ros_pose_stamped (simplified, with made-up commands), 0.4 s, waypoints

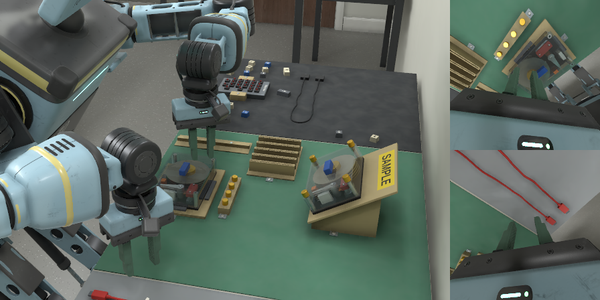R 390 -318 72, 0 0 -100, -65 -76 0, 39. L 405 14 95, 0 0 -100, -88 -48 0, 23. Base. Camera 715 -1060 765, -20 83 -51, 97 23 0
right_pose: {position: {x: 0.3899, y: -0.3175, z: 0.0724}, orientation: {x: -0.938, y: 0.346, z: -0.002, w: 0.000}}
right_gripper: {position: 0.0386}
left_pose: {position: {x: 0.4052, y: 0.0140, z: 0.0948}, orientation: {x: -0.860, y: 0.510, z: 0.001, w: 0.001}}
left_gripper: {position: 0.0232}
base: {forward: 0.0000, left: 0.0000, turn_left: 0.000}

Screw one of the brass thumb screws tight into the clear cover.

right_pose: {position: {x: 0.3898, y: -0.3175, z: 0.0724}, orientation: {x: -0.938, y: 0.346, z: -0.002, w: 0.000}}
left_pose: {position: {x: 0.4491, y: 0.0323, z: 0.0822}, orientation: {x: -0.986, y: 0.169, z: -0.002, w: 0.002}}
